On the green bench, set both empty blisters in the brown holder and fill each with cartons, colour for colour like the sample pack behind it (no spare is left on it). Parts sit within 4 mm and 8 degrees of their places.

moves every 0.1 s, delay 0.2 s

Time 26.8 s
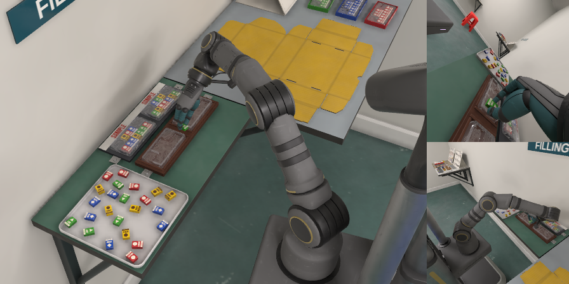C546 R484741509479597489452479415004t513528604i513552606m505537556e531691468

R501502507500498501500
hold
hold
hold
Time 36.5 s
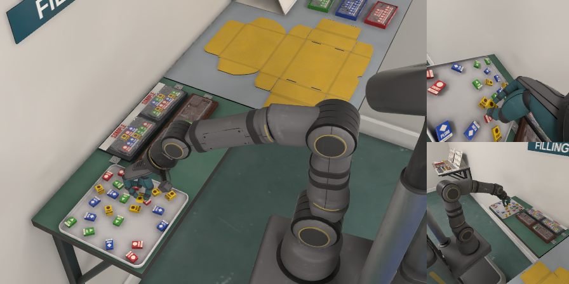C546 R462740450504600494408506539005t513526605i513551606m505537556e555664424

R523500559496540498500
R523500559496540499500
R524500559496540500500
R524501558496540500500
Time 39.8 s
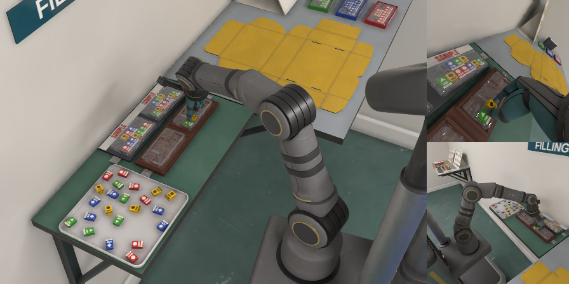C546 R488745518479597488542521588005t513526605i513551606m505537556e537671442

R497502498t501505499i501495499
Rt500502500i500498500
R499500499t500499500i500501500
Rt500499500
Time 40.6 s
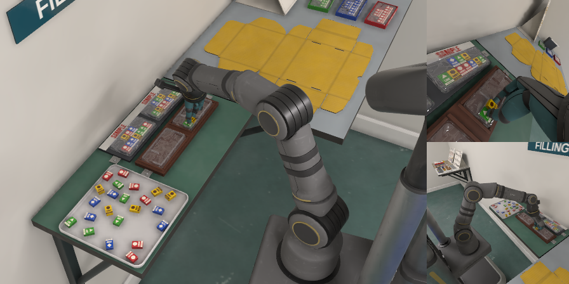C546 R488746517481597486543521588008t512525605i513553606m506537556e536671442

hold
Rm500500502
Rm500500502
Ri500499499
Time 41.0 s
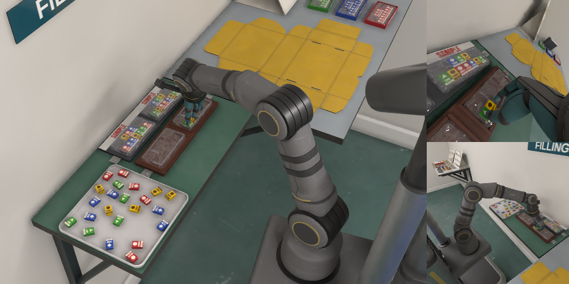C546 R488746517481597486543521588013t513521605i513558606m506537558e536671442

Rm500500502
hold
Rm500500502
hold
R500499500m500500502
R500493500
R499488499500499500500
R495487496500495499500
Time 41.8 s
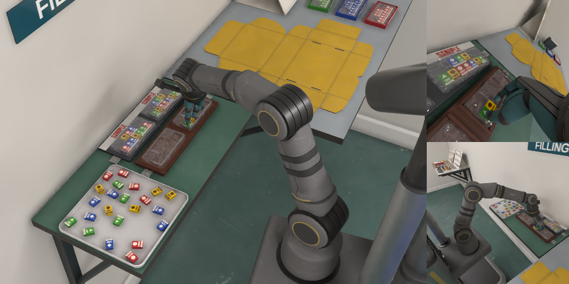C546 R488746517481597486543521588013t513521605i513557605m506536562e536671442

R488490490501490499500
R478493481502482498500
R468494472503475497500
R460496465504468496500
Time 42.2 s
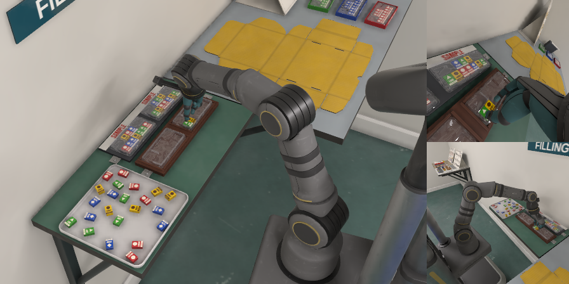C546 R485742515483597485536520591013t513521605i513557605m506536562e537670440

R454498460504463496500
R452499457505460497500
R451500456505459498500
R451500455506459499500
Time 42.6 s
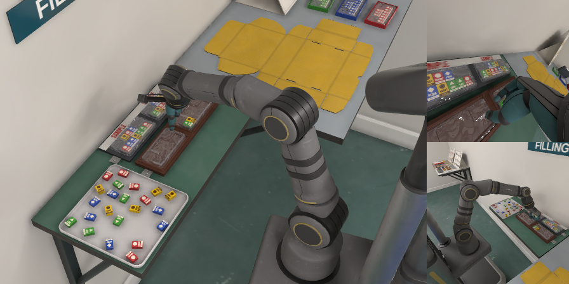C546 R472740503493599485499514599013t513521605i513557605m506536562e537669437

R451500455506460500500
R451501455506460501500
R452504457506460501500
R457508461505463502500
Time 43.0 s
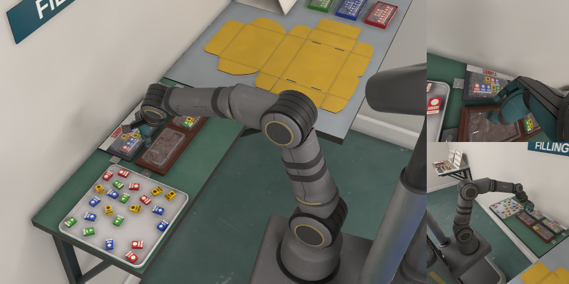C546 R455741486501600492452508587013t513521605i513557605m506536562e536669434

R463511466504468502500
R472512474503476502500
R480511482502483502500
R489507491
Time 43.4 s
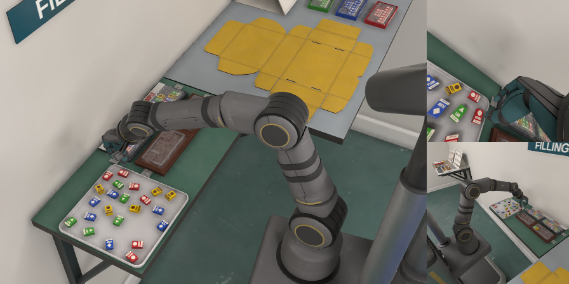C546 R441743473502600499419502559013t513521605i513557605m506536562e532671436

R495503497500496501500
hold
hold
hold
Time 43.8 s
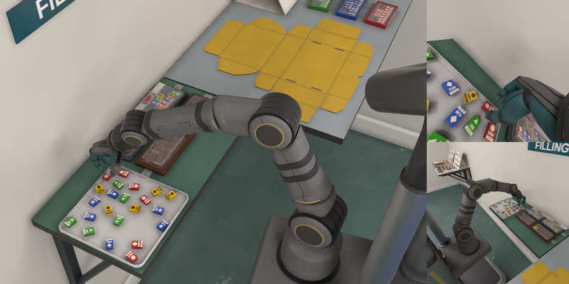C546 R437746469500600500413500549013t513521605i513557605m506536562e531672437

R509502495
R516503491
R515504491
R509505495
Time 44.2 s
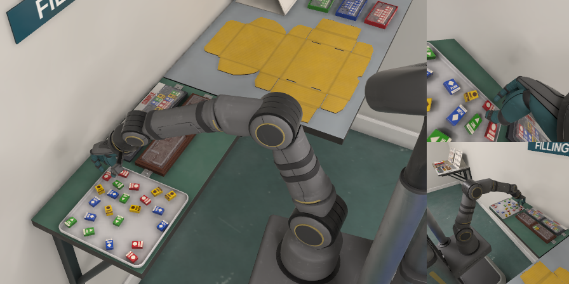C546 R439746468500600500413500549013t513521605i513557605m506536562e533671435

R506504498
R508502498
R511501497
R511501497t500499500
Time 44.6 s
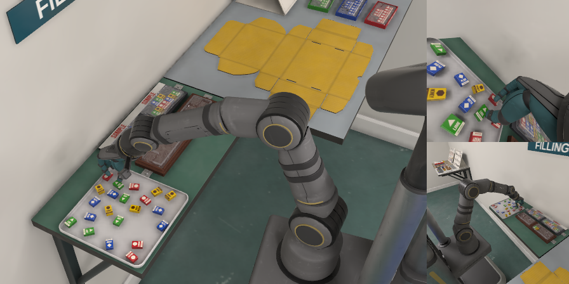C546 R442747466500600500413500549012t513522604i513557605m506536562e535669434

R508498498
R502496500
R491495505
R481495510
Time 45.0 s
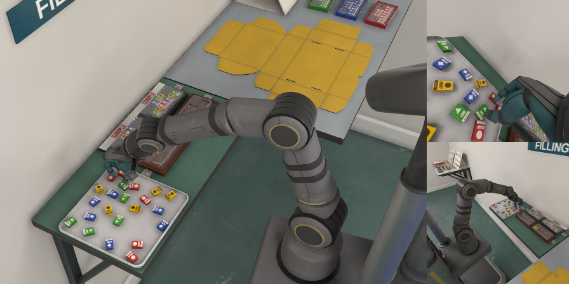C546 R445747465500600500413500549012t513522604i513557605m506536562e537668433

R483498510
hold
hold
hold
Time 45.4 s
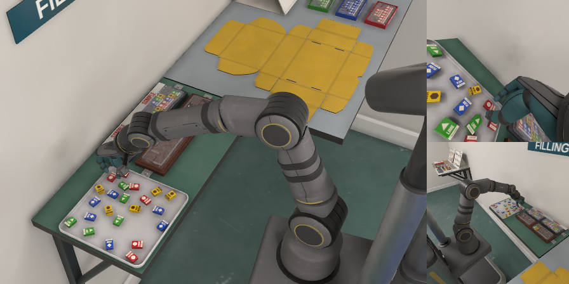C546 R440746468501600500413501549012t513521604i513557605m506536562e533670435

hold
R507501497500501500500
R512503493
R512504493500501501500
R507504496
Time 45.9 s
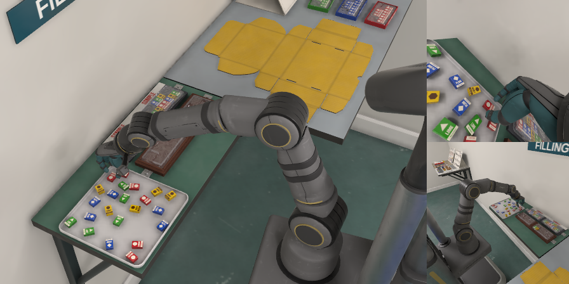C546 R442746467500600500413500550012t513521604i513557605m506536562e535669434

R504503498
R504502498
R506501497
R506500496
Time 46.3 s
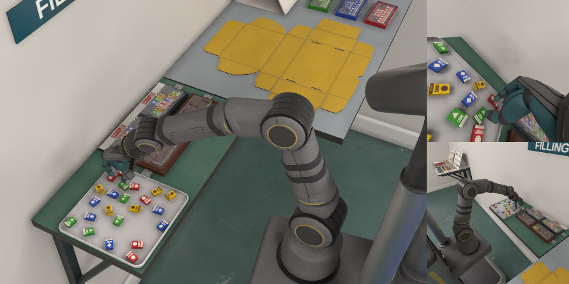C546 R444747466499600500414499550012t513522604i513557605m506536562e537669433

R504498497
R500495500
R491494507
R482495512
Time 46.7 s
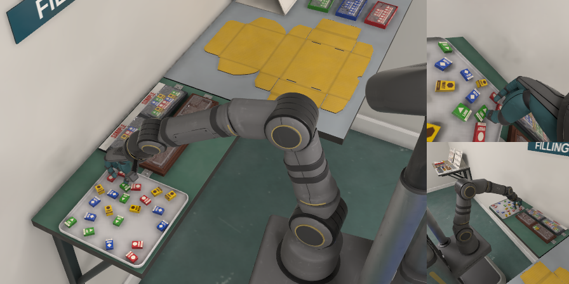C546 R446747465499600500414499550012t513522604i513557605m506536562e538668432

R483498511
hold
hold
hold
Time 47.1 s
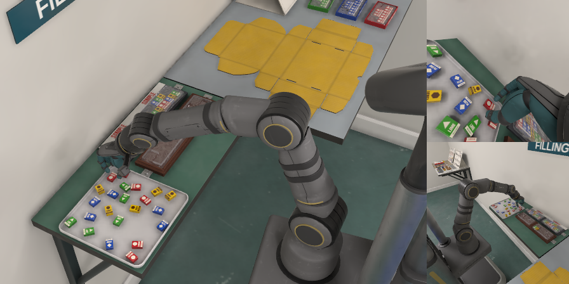C546 R441746468500600500414500550012t513522604i513557605m506536562e534670435

hold
R499504501500501499500
R498508501
R498510501
R499509502t500503500i500499500
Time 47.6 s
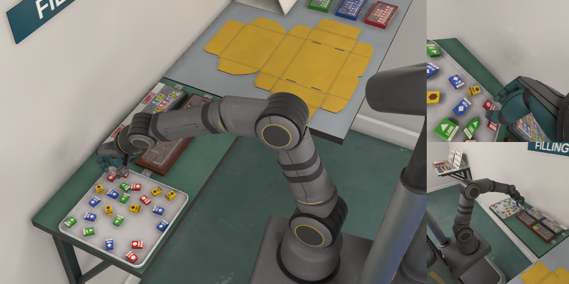C546 R440747468500600500414500551012t513522604i513557605m506536562e533670435

R499506502t500505500i500496500
hold
Rt500504500i500496500
Rt500504500i500496500
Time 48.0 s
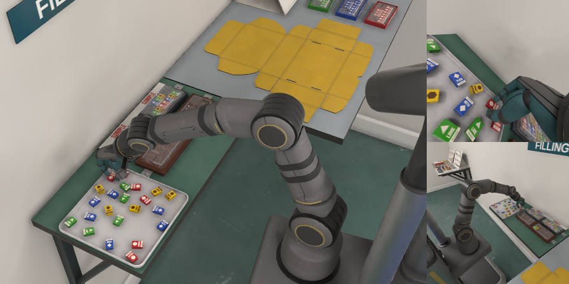C546 R440749468500600500414500551007t513525604i513554605m506536562e532671435

Rt500502500i500496500
Rt500503499i500497499
Rt501505498i501496498m500500498
R500499500m500500497
R500493500t500507499i501494499
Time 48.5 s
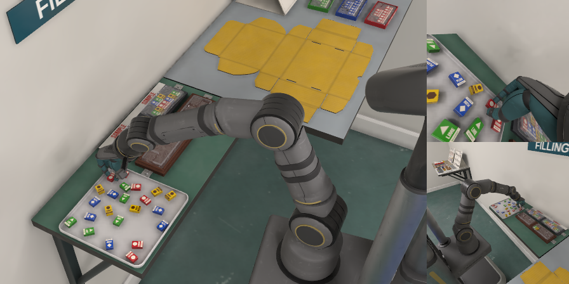C546 R440749468500600500414500551005t513527604i513552605m506536562e532671435

R500486501500501500500t500506499m500500497
R505482506499505500500
R511481513498510499500
R521482523497518499500m500500498
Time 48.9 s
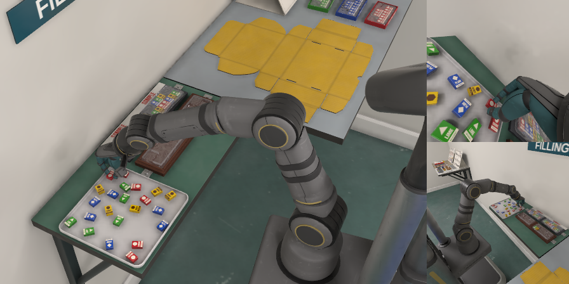C546 R440746469501600500415501552004t513528605i513552606m506537558e533670435

R530484532496525499500
R538489540495532499500
R544494546494536499500
R547498549493539499500
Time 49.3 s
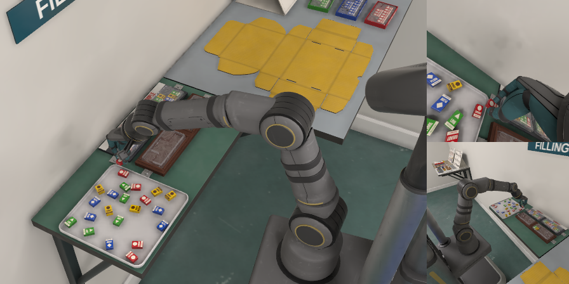C546 R449740479501600495432504573004t513528605i513552606m506537556e537668433

R548500550493540500500
R548500550493540501500
R548500550494540502500
R549501550494540503500
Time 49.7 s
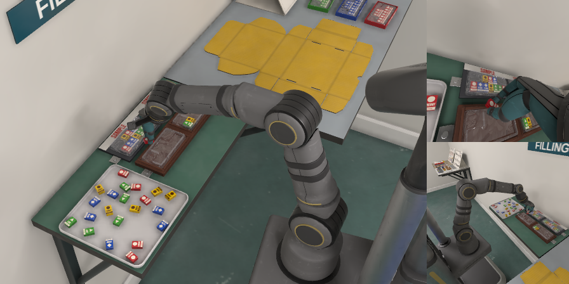C546 R467740498495599486479513597004t513528605i513552606m506537556e539668435

R548502548494540503500
R544504544495536503500
R538506537497531503500
R528507528498524503500
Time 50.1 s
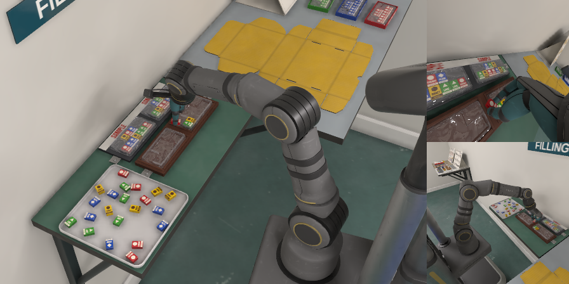C546 R482740513485597484520519596004t513528605i513552606m506537556e538670439

R520506520499517502500
R511504511
R505502505500504500500
hold
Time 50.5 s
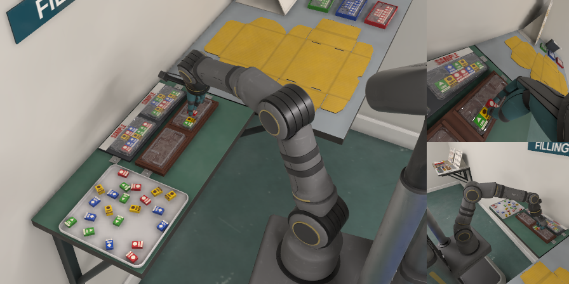C546 R489743521478597486541522588004t513528605i513552606m506537556e536671443

hold
hold
R499501500502500500500
R498503499504501500500
R499505499
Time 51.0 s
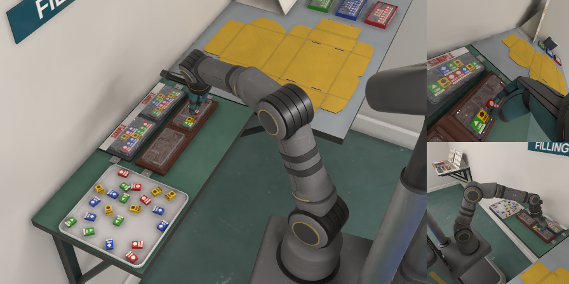C546 R490743522478597487542522588004t513528605i513552606m506537556e536671443

R500505499
R501504500
R502503499
R501503499499500498500
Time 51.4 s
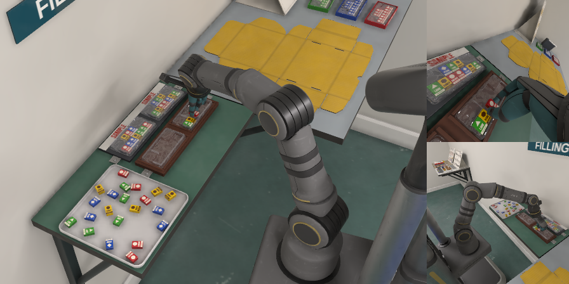C546 R490744521478597490543519588004t513528605i513552606m506537556e536671442

R499503499498500497500
R498503499498500497500
R497502499t500504499i500495499
Rt500501500i500498500
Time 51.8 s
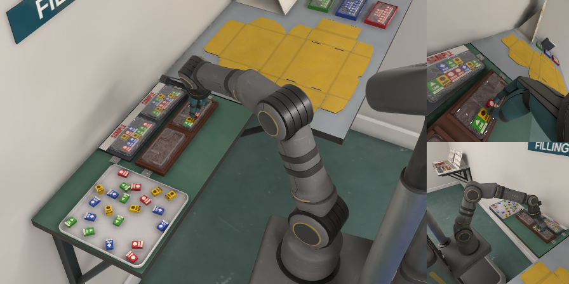C546 R490745521480597488544519588004t513528605i513552606m506537556e535671442

Rt500499500i500501500
Rt500499500i500501500
Rt500498500i500502500
Rt500497500i500502500
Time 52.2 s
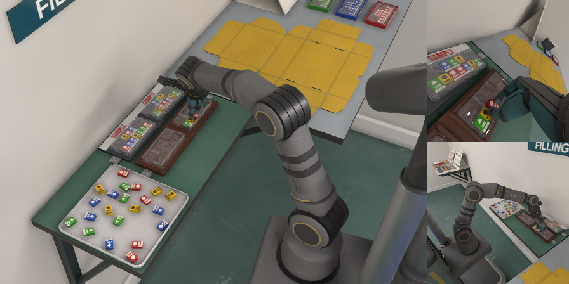C546 R489746521481597488544519588006t513527605i513553606m506537556e535672443

Rt500495500i500504500m500500501
Rm500500502
Ri500501500
Rm500500502
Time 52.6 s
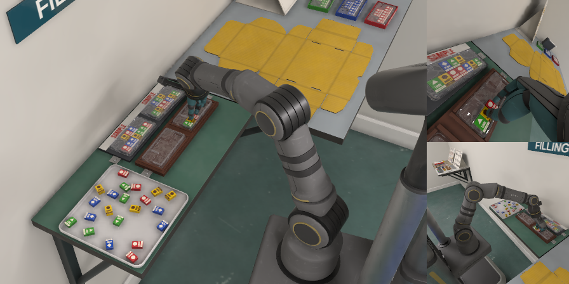C546 R489746521481597488544519588011t513523605i513557606m506537557e535672443

hold
Rm500500502
hold
Rm499500502
hold
Rm500500502
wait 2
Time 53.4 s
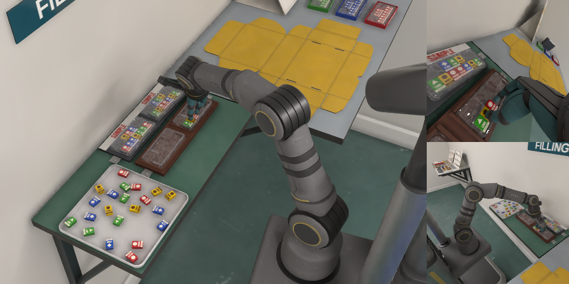C546 R489746521481597488544519588013t513521605i513557606m505536562e535672443

R500493500
R499488499
R495486494501500499500
R488489487501500498500
R477492476502499497500
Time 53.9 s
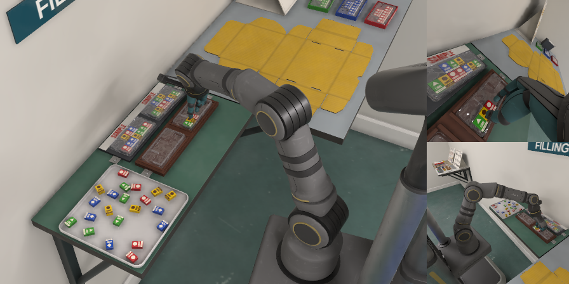C546 R489743520481598488544519588013t513521605i513557606m506536562e535671442

R468494466502498496500
R459497456503498495500
R454499450503498494500
R451500446504497494500
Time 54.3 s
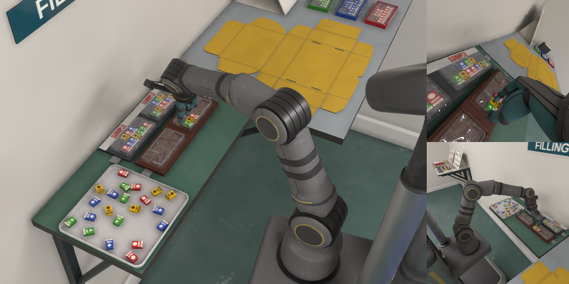C546 R479740509486599491543515589013t513521605i513557606m506536562e533671438

R451500446504497494500
R450500445504497494500
R451503446504497494500e471515491
R455507451503498495500
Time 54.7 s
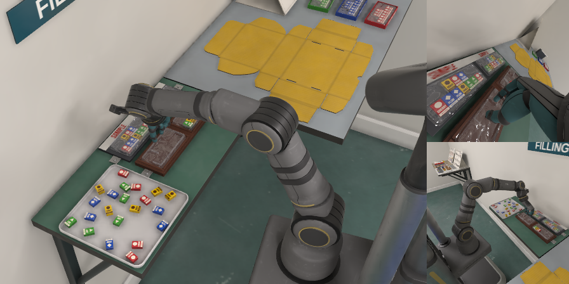C546 R463740490493600496541507591013t513521605i513557606m506536562e526674433

R461511458503498496500
R471513468502498497500
R480512478
R489508488
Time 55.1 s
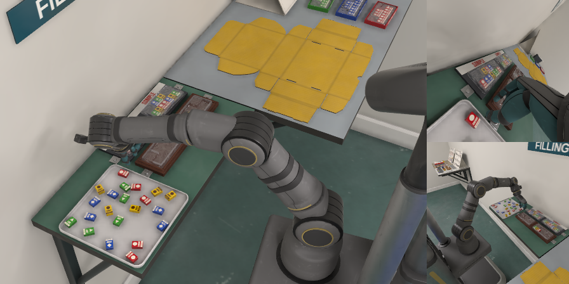C546 R449744474499600500539501592013t513521605i513557606m506536562e516680430

R495503495500500500500
hold
hold
hold
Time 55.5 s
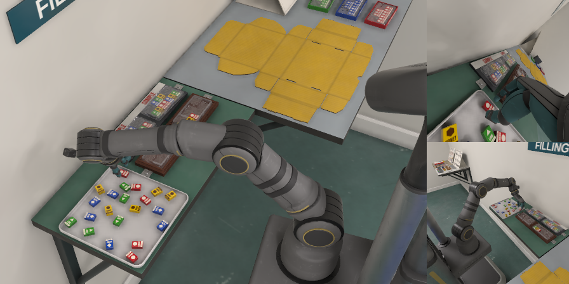C546 R446746471500600500539500592013t513521605i513557606m506536562e514682429

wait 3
R501500501
hold
hold
R500499501
hold
R499500499
R496502492500500499500
R493504485
R493505486
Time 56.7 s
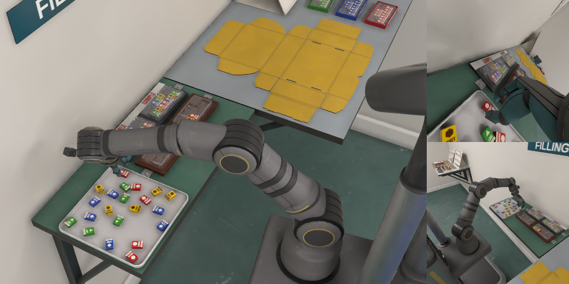C546 R446746471500600500539500592013t513521605i513557606m506536562e513682429

R496505492
R495503495
R493501494i500500499
R490501492
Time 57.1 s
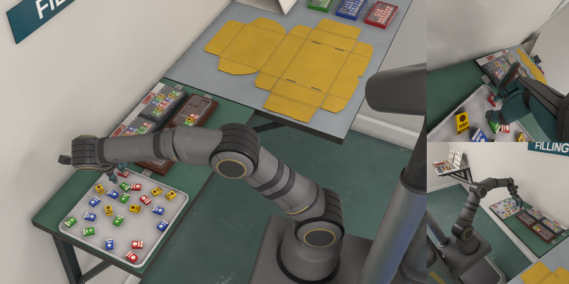C546 R444747467501600500539500592013t513521605i513557606m506536562e512684428

R490501492
R493498494
R498495499
R505494510
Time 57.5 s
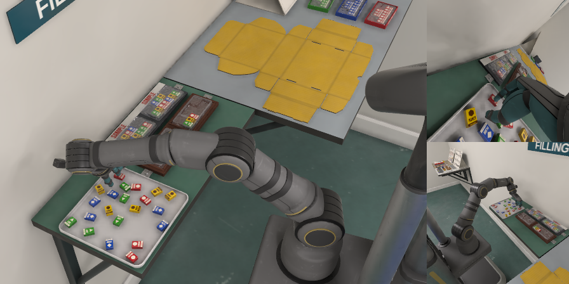C546 R441747464501600500539500592013t513521605i513557605m506536562e509686427

R510495519
R509497518
hold
hold
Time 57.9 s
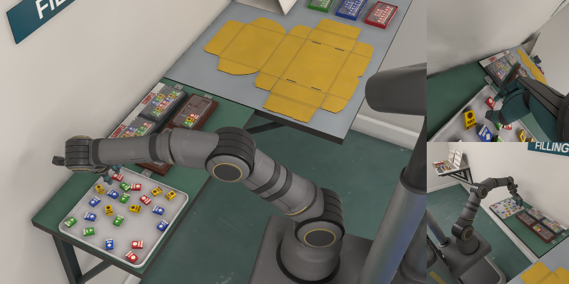C546 R443746467501600500539500592013t513521605i513557605m506536562e511684428

hold
hold
R500505500
R500509499500501500500
R500511499
